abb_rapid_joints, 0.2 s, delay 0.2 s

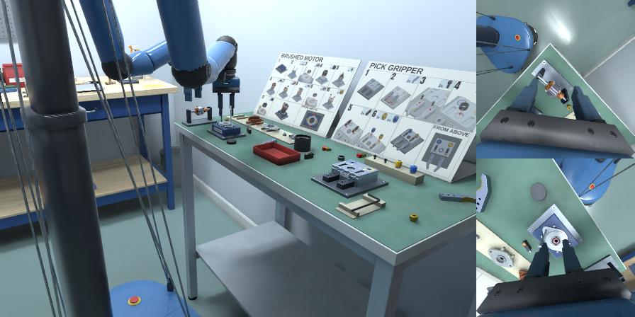R joints -33 15 89 0 -104 -16, 454 30 83, 0 0 -100, -76 65 0, 28. L joints 4 5 106 0 -111 -69, 461 240 107, 0 0 -100, 91 42 0, 66. Torso joints 843. Base. Camera -353 -926 380, 63 69 -36, 74 -67 1
T_ROB_R: MoveAbsJ [-33.4,15.1,88.7,-0.1,-103.8,-16.4], vmax, fine, tool0;
T_ROB_R: g_MoveTo 28.2;
T_ROB_L: MoveAbsJ [3.7,5.4,105.8,0.1,-111.1,-68.8], vmax, fine, tool0;
T_ROB_L: g_MoveTo 66.4;
Set_torso [843.4];
Set_base [0.0,0.0,0.0];

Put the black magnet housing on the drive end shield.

T_ROB_R: MoveAbsJ [-32.5,16.1,100.0,-0.2,-114.2,-16.8], vmax, fine, tool0;
T_ROB_R: g_MoveTo 68.2;
T_ROB_L: MoveAbsJ [3.6,5.5,105.8,0.1,-111.2,-68.8], vmax, fine, tool0;
